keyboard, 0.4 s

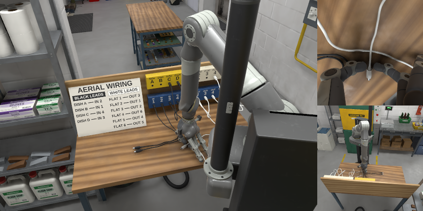R 113 940 903, 0 100 0, 64 0 -76, 17, tips 0 -21 157, 30 124 158, 0 19 160, -30 124 157. Base. Camera 944, -3 59 80, 100 4 0

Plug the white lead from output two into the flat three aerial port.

> r3 x10 thumb 0 6 0 middle 0 -4 0
